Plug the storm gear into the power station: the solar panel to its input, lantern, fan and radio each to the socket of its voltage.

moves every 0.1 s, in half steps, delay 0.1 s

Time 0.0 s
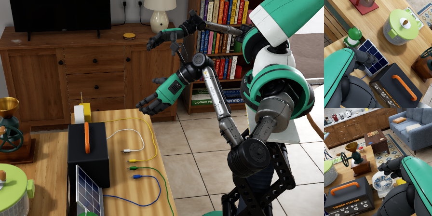C532 R503674641466557425406488533096t515488623i521606624m504606625r487607622l472604602e613680708 L491667533439553558541458581096t515512623i521394624m504394625r487393622l472396602e566678465

hold
B501497500
B504488501
B508477503
B512465504
B515455505
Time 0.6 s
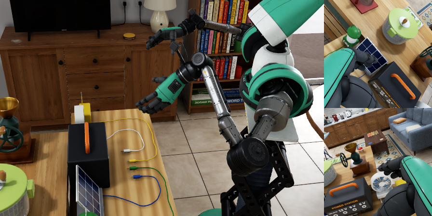C532 R502674644467558425406488533096t515488623i521606624m504606625r487607622l472604602e611680713 L491667536438553558541458581096t515512623i521394624m504394625r487393622l472396602e565678469

B518446506
B520440507
B521436507
B522436507
B522437507
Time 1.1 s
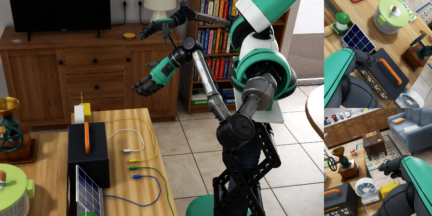C532 R494674674468557424406488531096t515488623i521606624m504606625r487607622l472604602e603680741 L485667566437553557539458582096t515512623i521394624m504394625r487393622l472396602e562678497

B520441507
B518446506
B515454505
B512463504
B508475503
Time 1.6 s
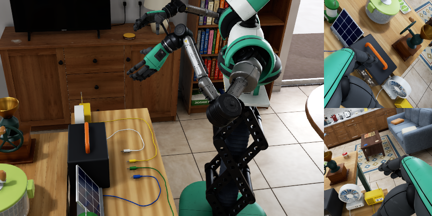C532 R485674703470557423405488528096t515488623i521606624m504606625r487607622l472604602e591680775 L478667595436554555537459583096t515512623i521394624m504394625r487393622l472396602e556678530

B505487502
hold
hold
hold
hold
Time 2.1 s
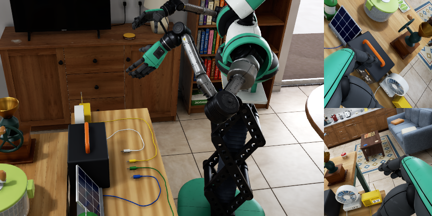C532 R484674705470557423405488528096t515488623i521606624m504606625r487607622l472604602e590680778 L478667596436553555536458583096t515512623i521394624m504394625r487393622l472396602e556678533

hold
hold
hold
hold
hold
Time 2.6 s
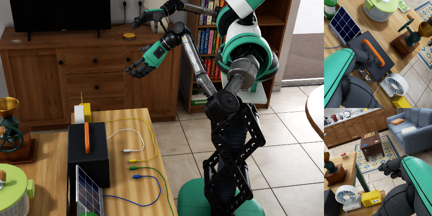C532 R484674706470557423405488528096t515488623i521606624m504606625r487607622l472604602e590680778 L478667597436553555536458583096t515512623i521394624m504394625r487393622l472396602e556678533

hold
hold
Li499500500m500508500r500503501
Li497500500m500530494r500525500l501510505
Li495500500m501553474r501555484l504540505
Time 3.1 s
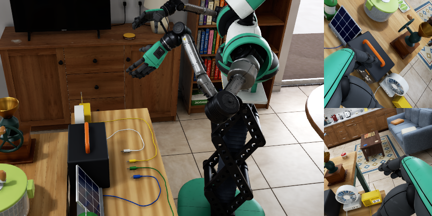C532 R484674705470557423405488528096t515488623i521606624m504606625r487607622l472604602e590680778 L478667597436553555536458583096t515512623i520394624m504406625r487401623l472398603e556678533

Li495500500m502550454r502558458l507562483
Lm502529458r502537446l506551456
Lm501509476r501512463l503523457
Lr501501485l500502474
Lm500500498l500500494
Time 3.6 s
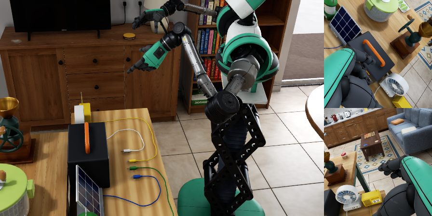C532 R484674705470557423405488528096t515488623i521606624m504606625r487607622l472604602e590680778 L478667597436553555536458583072t515512623i515395624m506456576r490460568l479462566e556678533

Lm500500499r500500498l501500498
Lr500500499l501500498
Ll501500498
Li500502501l500499498
L492506497500498500500t500494502i500512502
L480514496502496502500t500489501i500517499
L461532489502494504500t500489501i500514497
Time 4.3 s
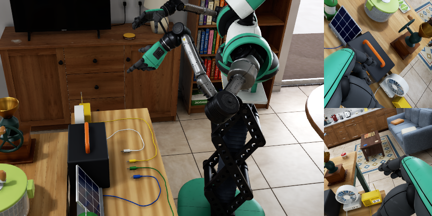C532 R484674705470557423405488528096t515488623i521606624m504606625r487607622l472604602e590680778 L476668596435553554535458584060t515507625i515407625m506456575r490460566l479461559e556679533

L444550481502490504500t500490499i500510489
L437568474502486504500t500491495i501510484
L439580469502482502500t500489489i501510487
L450588466500480500500t500488483i501510493
L460592463496480500500t500490487i501510499
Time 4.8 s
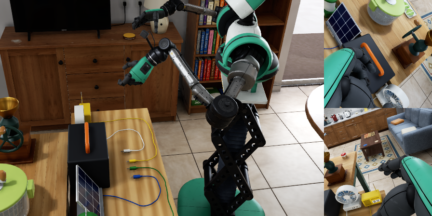C532 R484674705470557423405488528096t515488623i521606624m504606625r487607622l472604602e590680778 L461686589427551546526458587032t516488614i516425608m506456575r490460566l479461559e557685535

L472596462494482497500t501489493i501505500e510518503
L480600461493482493500t501490498i500504500e510516501
L491600461491482491500t501497499i501505499m500500499
L499602462491482491500t500492497i502513495m500500497r500500498l500500498
L508602465489484491500t500500499i500501500m501500500r500500499l500500501
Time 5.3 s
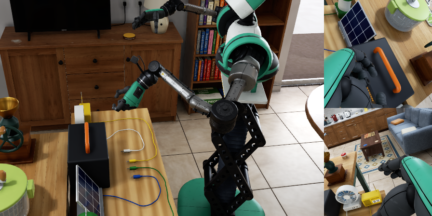C532 R484674705470557423405488528096t515488623i521606624m504606625r487607622l472604602e590680778 L457709580424557532511462592017t517477606i517434607m506456574r490460566l479461559e559689535

L514600465489484489500t500498500m500500501r500500501l500500501
L522600466488486486500t501500501r500500501
L528598467488486484500e509516505
L536596470486488484500i500499500e510514503
L540594471486488484500e509516505
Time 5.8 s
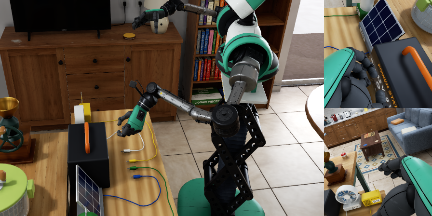C532 R484674705470557423405488528096t515488623i521606624m504606625r487607622l472604602e590680778 L462735570428568516495472596014t517474606i517433608m506457574r490460566l479461560e562695537

L546594473486490484500e511520505
L549590474486490482500e511520507
L557590475484490480500e511520507
L561584477484492480500
L563582479484494480500
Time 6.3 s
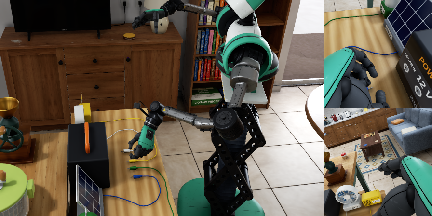C532 R484674705470557423405488528096t515488623i521606624m504606625r487607622l472604602e590680778 L475760563439579501484487598014t517474606i517433608m506457574r490460566l479461560e565700538

L563576481486494480500
L552562486488496484500
L537542490491496489500
L523524495495498493500
hold
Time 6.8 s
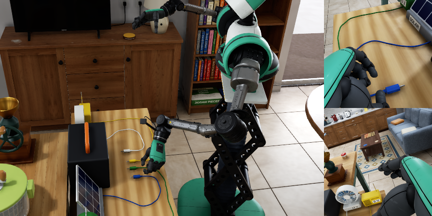C532 R484674705470557423405488528096t515488623i521606624m504606625r487607622l472604602e590680778 L489776558450586490479499598014t517474606i517433608m506457574r490460566l479461560e568704540

hold
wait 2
L498500500
L494508499
L486518498
L478532497
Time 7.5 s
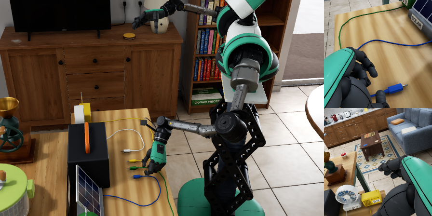C532 R484674705470557423405488528096t515488623i521606624m504606625r487607622l472604602e590680778 L489777558451586489479500598014t517474606i517433608m506457574r490460566l479461560e568705541

L472540495
L476538495
L484532496500502500500e486510514
L492526499
L494522499t500498500i500503500
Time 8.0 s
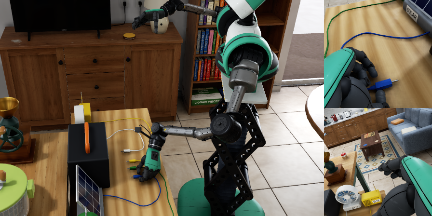C532 R484674705470557423405488528096t515488623i521606624m504606625r487607622l472604602e590680778 L483786557451587490479500598014t517474606i517433608m506457574r490460566l479461560e565710546

L496514500t500496500i500505500
Lt500496501i500504501
L496512500i500504501
L496512500t499497501i500504501
L496512500
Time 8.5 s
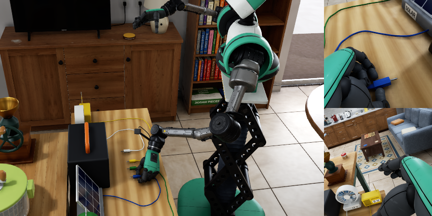C532 R485674705470557423405488528096t515488623i521606624m504606625r487607622l472604602e590680778 L482787557450586490480500598008t518470606i518437607m506457574r490460566l479461560e564710547

L498510500t499498501i500504501
Lt499498501i500504501
Lt499497501i500504501
Lt499500500i500501500
Lt500495498i501505498m500500498r500500498l500500498
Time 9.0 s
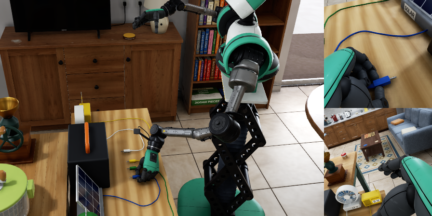C532 R485674705470557423405488528096t515488623i521606624m504606625r487607622l472604602e590680778 L482787557450586490480500598003t518467606i518441608m506457574r490460566l479461560e564710547

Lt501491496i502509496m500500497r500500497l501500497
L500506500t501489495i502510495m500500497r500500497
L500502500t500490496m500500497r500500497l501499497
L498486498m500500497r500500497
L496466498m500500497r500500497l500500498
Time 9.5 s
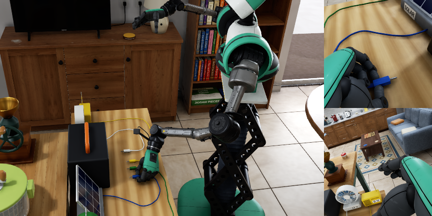C532 R484674705470557423405488528096t515488623i521606624m504606625r487607622l472604602e590680778 L482787557451586490480500598002t518466605i519442607m506457570r490460563l479460557e564710547

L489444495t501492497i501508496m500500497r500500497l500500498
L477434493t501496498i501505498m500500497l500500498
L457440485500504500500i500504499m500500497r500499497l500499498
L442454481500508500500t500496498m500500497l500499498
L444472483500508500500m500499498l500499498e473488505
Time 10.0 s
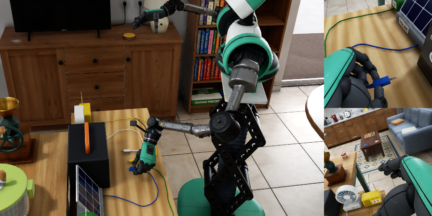C532 R484674705470557423405488528096t515488623i521606624m504606625r487607622l472604602e590680778 L475774555451586491482500598002t518466606i518442608m506456565r490460558l479459553e562705544

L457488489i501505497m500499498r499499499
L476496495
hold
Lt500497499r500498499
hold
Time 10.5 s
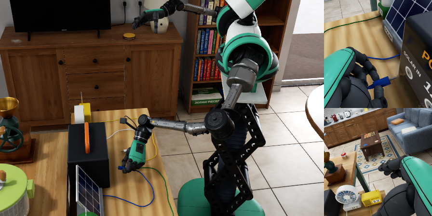C532 R484674705470557423405488528096t515488623i521606624m504606625r487607622l472604602e590680778 L467771553450587492484500599002t517466606i518441608m506455563r490459557l478459551e559705545

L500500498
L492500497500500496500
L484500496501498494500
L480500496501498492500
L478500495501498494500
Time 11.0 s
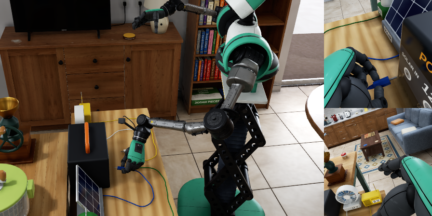C532 R484674705470557423405488528096t515488623i521606624m504606625r487607622l472604602e590680778 L466771552452588492484500599003t517466606i518442608m506455563r490457556l478459551e557705546

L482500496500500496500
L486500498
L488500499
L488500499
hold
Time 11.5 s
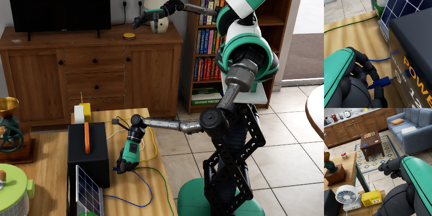C532 R484674705470557423405488528096t515488623i521606624m504606625r487607622l472604602e590680778 L462772551455589492483500599003t517466606i518442608m506455563r490457556l478459551e554706549

hold
hold
hold
L496498500t500495498i501506497
L492498499500498500500t501492496i502509495m500500501
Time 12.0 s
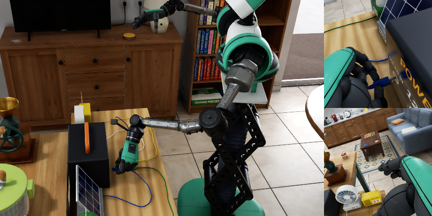C532 R484674705470557423405488528096t515488623i521606624m504606625r487607622l472604602e590680778 L461772551455589492483500599003t517466606i518442608m506455563r490457556l478459551e554706549

L484498498t501491495i502510494
L478498499500496500500t502489494i503512492
L476498499500494500500t502487494i503514491m500500499
L476498499500494502500t503485493i502516489
L480496502499498510500t504483491i499518487
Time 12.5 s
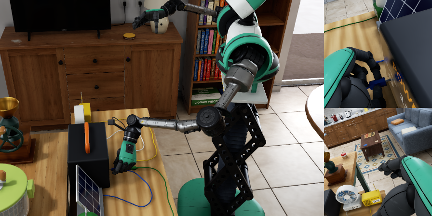C532 R485674705470557423405488528096t515488623i521606624m504606625r487607622l472604602e590680778 L458772550456589491480500598001t515465605i523442608m506455563r490457556l478459551e551707552

L486498500496500520500t506481490i503519487
L496502498493502527500t507480489i505520486
L500500498494506532500
L500500498495504522500
hold
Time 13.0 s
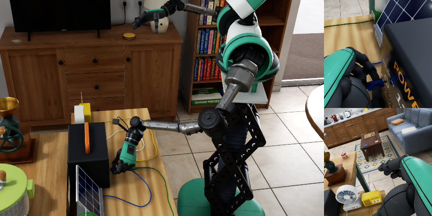C532 R484674705470557423405488528096t515488623i521606624m504606625r487607622l472604602e590680778 L457772551439579489481500598001t515465605i518442608m506455562r490457556l478459551e555708551

L498498500500500502500
hold
hold
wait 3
L500500498t504486493i503515491
Lt502495498i501506497
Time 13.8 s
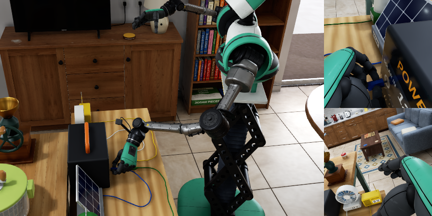C532 R484674705470557423405488528096t515488623i521606624m504606625r487607622l472604602e590680778 L457772551438578488481500598001t515465605i518442608m506455562r490457556l478459551e555708550

Lt500501500i500499500
Lt500501500
L500502498t500502500i500498500
Lt500503501i500498500
Lt499505502i499496500
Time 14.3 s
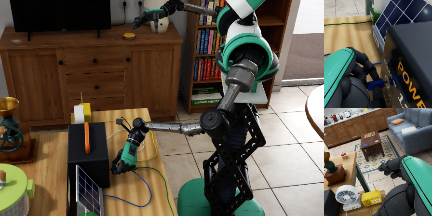C532 R484674705470557423405488528096t515488623i521606624m504606625r487607622l472604602e590680778 L457771551438578488481500598005t515467606i518439608m506455562r490457556l478459551e555708550

Lt499504501
Lt500502499
Lt502499499m500501505r500501502l501502502
L502500502t502499500m500501506r500502507l500502505
L506500503500498498500t502499501m500499507l500502505
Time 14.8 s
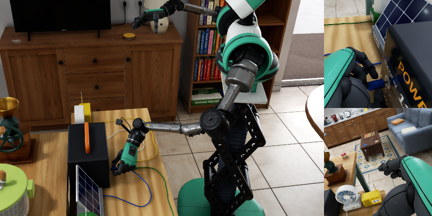C532 R484674705470557423405488528096t515488623i521606624m504606625r487607622l472604602e590680778 L457772550438578488481500598009t515470606i518436608m506456565r490458557l479460552e555708550

L512500503501496494500m500500506r500503507e497494496
L516500504503494492500t501500500m500500505r500502507l501500502
L518500504503494490500r500500506l501500502
L517500506503494490500m500500502r500499502
L518500504501492490500l500500502
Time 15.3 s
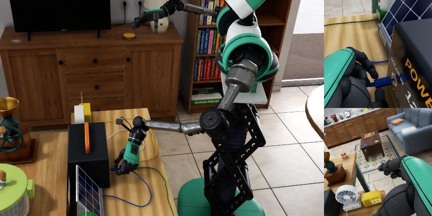C532 R484674705470557423405488528096t515488623i521606624m504606625r487607622l472604602e590680778 L461772552444582487477500597009t517470606i518436608m506456573r490460568l479461558e555707550

L516500504501492492500r500500498
L514500504503494492500
Lr500500499
L504498500
hold
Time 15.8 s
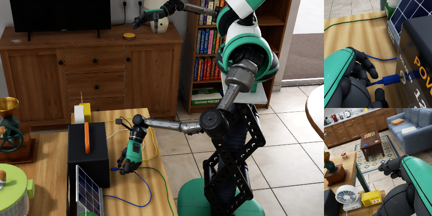C532 R484674705470557423405488528096t515488623i521606624m504606625r487607622l472604602e590680778 L464772552449585486473500596009t517470606i518436608m506457574r490460566l479461559e555708550

Lt501495500i501505500
hold
Lt500496500i501506500
Li501506500
Li500506500
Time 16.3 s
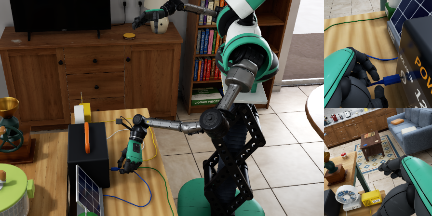C532 R484674705470557423405488528096t515488623i521606624m504606625r487607622l472604602e590680778 L464772552449585486473500596001t518465606i519442608m506457574r490460566l479461559e555708550

Lt500499500i500506499
Lt500497500i500505499
Lt500497500i500500499
Lt500498498i500503498
Lt501492495i502509494m500500498r500500498l500500498
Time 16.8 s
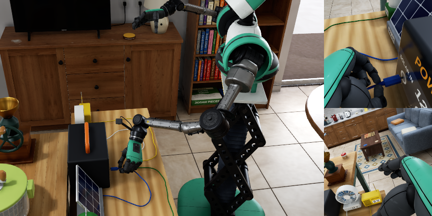C532 R484674705470557423405488528096t515488623i521606624m504606625r487607622l472604602e590680778 L464772552449585486473500596000t517463606i519446608m506456574r490460566l479461559e555708550

Lt502487492i503515491m500500497r500500497l501500497
Lt502485491i503515490m500500497r500500497
L494500499m500500497r500500497l501499497
L486500498t502487492i503513491m500500497r500500497
L478498499t501489494i502512493m500500497r500500497l500500498
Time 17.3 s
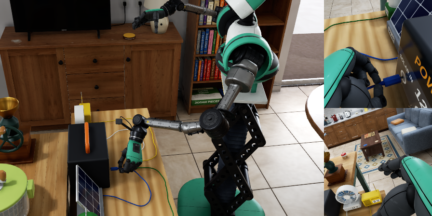C532 R484674705470557423405488528096t515488623i521606624m504606625r487607622l472604602e590680778 L464772552449585486473500596000t517463606i519448608m506456570r490460562l479460555e555708550

L474496497t502487493i502513492m500500497r500500497l500500498
L472496497t503486493i503514491m500500497l500500498
L474496499t504486492i503515489m500500497r500499497l500499498
L478496499m500500497
L486496502m500499498l500499499
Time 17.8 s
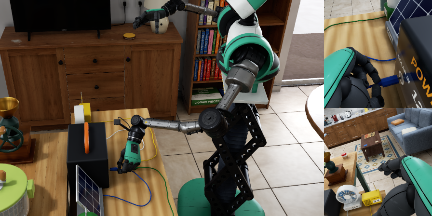C532 R485674705470557423405488528096t515488623i521606624m504606625r487607622l472604602e590680778 L462772551449585485472500596000t514462605i519447608m507456565r490460558l479460552e553708552

L492496503m500499498r499499499l500499499
hold
hold
L493498505r500499499
hold
hold
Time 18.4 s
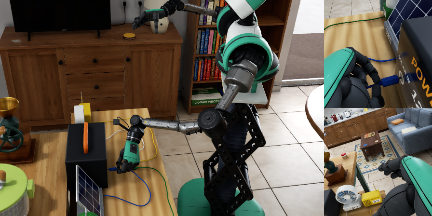C532 R484674705470557423405488528096t515488623i521606624m504606625r487607622l472604602e590680778 L461772551449585486472500596000t515462605i519447608m507455563r490458557l478459551e553708552

hold
hold
hold
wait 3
L498498502
L498496498
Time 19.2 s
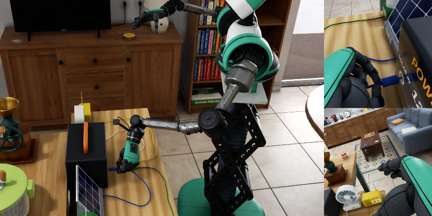C532 R484674705470557423405488528096t515488623i521606624m504606625r487607622l472604602e590680778 L461772551449585486472500596000t515462605i519447608m507455563r490458556l478459551e553708552

L500496496
L501494494
hold
L498496498
hold
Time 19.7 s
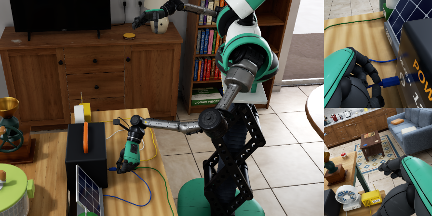C532 R484674705470557423405488528096t515488623i521606624m504606625r487607622l472604602e590680778 L462772551449585486473499596000t515462605i519448608m507455563r490458556l478459551e554708551

hold
hold
L496498500
L492498499
L490498499
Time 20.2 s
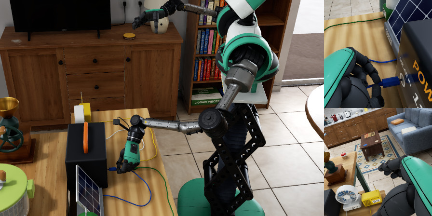C532 R484674705470557423405488528096t515488623i521606624m504606625r487607622l472604602e590680778 L462772551449585486473500596000t514462605i519448608m507455563r490458556l478459551e554708551

L490498499
L490500501
hold
hold
hold
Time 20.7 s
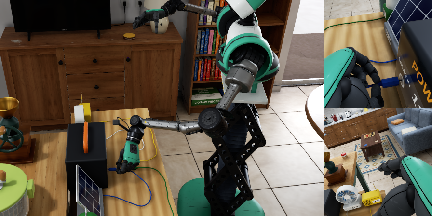C532 R485674705470557423405488528096t515488623i521606624m504606625r487607622l472604602e590680778 L461772550449585486472500596000t514462605i519448608m507455563r490458556l478459551e553708552

Rt500505501i500495501m500495500r500495500l500497502 L496498500
L502500498i503515490r500499500
Rt500504501i500495501m500495500r500495500l500497502 L504500498t505491495i502509493m500500502r500500501l500501501
Rt500506500i500495500m500495500r500495500l500496502 Lt504500499i500498498m500501506r500501504l500501503
Rt500506500i500495500m500495500r500495500 Lt503506501i498491500m500501511r500502507l500501505
R502498500t500505500i500496500m500495500r500495500l500497501 Lt503507503i498489501r500501505l501501504
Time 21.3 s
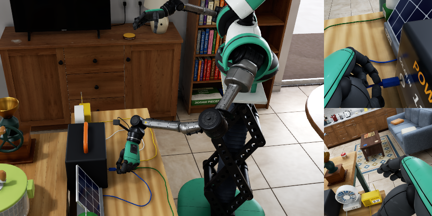C532 R484674705470557423405488528087t515496624i521597626m504599625r488599622l472599605e590680778 L461772550449585486473499596000t516463605i519446607m507456567r490459559l478460553e554708551

Rt500505500i500496500m500495500r500495500 Lt502507502i499491501
Rt500506500i500495500m500495500r500495500 Lt500503500i499497500r500500502l500500502
Rm500495500r500495500l500496502 Lr500500502l500500502
Rt500505500i500496500m500495500r500495500l500491504 Lt500499499i500501500r500500502
Rt500505500i500495500m500495500r500495500l501486503 L502500502497502508500t500499500r500500502l500500502
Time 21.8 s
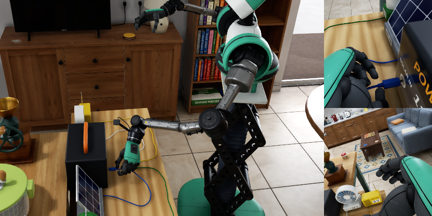C532 R484674705470557423405488528072t515504624i521591625m504591625r488591622l472595607e590680778 L462772550449585486473500596008t517470606i518437608m507456574r490460564l478460558e554708551

Rt500505500m500495500r500495500l501491502 L506500503496504516500
Rt500505500i500495500m500495500r500495500l500495500 L506500503494506519500
Rt500504500i500495500m500495500r500495500l500497500 L506500501496506518500l501501501
Rt500504500i500495500m500495500r500495500 L504500502497506512500
Rt500504500i500495500m500495500r500495500l500496500 L502500500
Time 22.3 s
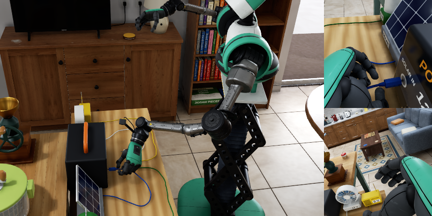C532 R484674705470557423405488528057t515511624i521583625m504583625r488583622l473582609e590680778 L462772551438577485477500597007t518469607i518437608m507456574r490460566l479461560e558708548

Rt500504500i500495500m500495500r500495500 L498498500500500500500
Rt500504500i500495500m500495500r500495500l500497500
Rt500504500i500495500m500495500r500495500l500496500 L500500500
Rt500504500i500495500m500495500r500495500
Rt500504500i500495500m500495500r500495500l500496500
